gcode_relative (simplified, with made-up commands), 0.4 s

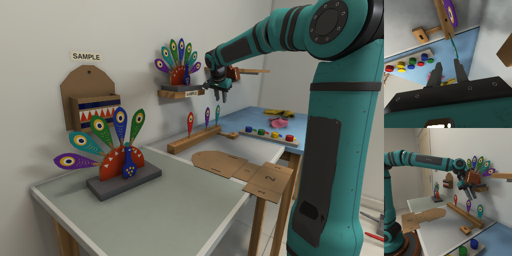R 572 -463 997, 10 -52 -85, 99 0 12, 30. Camera 98 458 1150, 55 -78 -29, -81 -59 4

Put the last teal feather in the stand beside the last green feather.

G91 G1 X21.7 Y-24.0 Z-9.6 A-0.3 B-0.2 C0.0 S29.5
